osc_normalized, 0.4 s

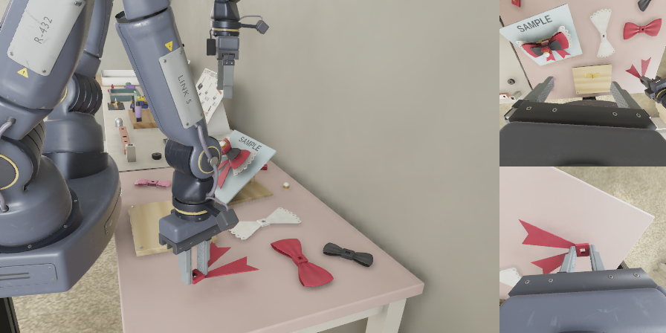R 335 -211 58, 0 0 -100, -80 -60 0, 25. L 427 127 328, 0 0 -100, 0 -100 0, 110. Base. Camera 310 -743 467, 20 91 -36, 98 -19 5

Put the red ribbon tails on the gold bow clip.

[-0.002, 0.077, 0.179, 0.001, -0.004, 0.289, 0.99, 0.000, 0.000, 0.000, 0.000, 0.000, 0.000, -1.00, 0.000, 0.000, 0.000]
